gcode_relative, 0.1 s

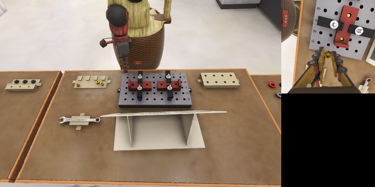R 384 -55 151, 0 -2 -100, 96 27 -1, 16. Base. Camera 958 61 709, -59 -4 -81, -2 100 -4

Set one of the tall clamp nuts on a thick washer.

G91 G1 X-0.2 Y18.4 Z-2.3 A0.1 B-0.1 C2.7 S10.5
